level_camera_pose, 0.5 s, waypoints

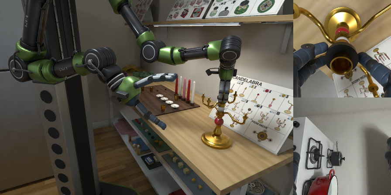R 53 193 470, 90 14 -42, 13 -99 -6, 126, tips 0 -75 146, 12 74 147, -12 74 147. L 348 301 793, 1 100 -2, 34 1 94, 43, tips 0 31 145, 12 -29 147, -12 -29 147. Base. Camera 535, 0 36 93, 100 0 0
R513548367590514458513401494126t500500500i500500500m500500500 L587575448501600498534501594043t500500500i500500500m500500500 B500500500

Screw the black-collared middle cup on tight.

R513548368590514458513401494126 L587575448500600499597500525025t500489497i500509499m500508499
